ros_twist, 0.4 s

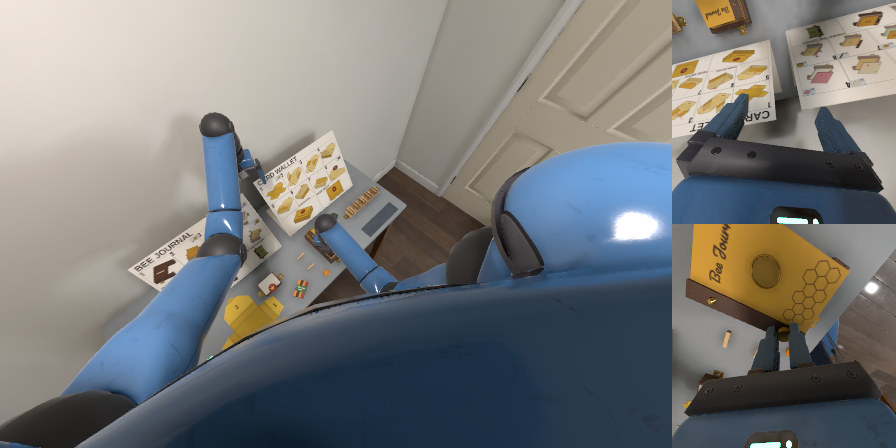R 418 -117 72, 0 0 -100, -48 -88 0, 18. L 642 80 337, 0 0 -100, 0 100 0, 94. Base. Camera 90 -24 951, 43 -17 -89, -37 -93 0

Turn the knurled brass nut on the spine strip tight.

right_twist: {linear: {x: 0.002, y: -0.001, z: 0.000}, angular: {x: 0.00, y: 0.00, z: -2.09}}
right_gripper: {position: 0.000}
left_twist: {linear: {x: 0.000, y: 0.000, z: 0.000}, angular: {x: 0.00, y: 0.00, z: 0.00}}
left_gripper: {position: 0.094}
cmd_vel: {linear: {x: 0.000, y: 0.000}, angular: {z: 0.000}}
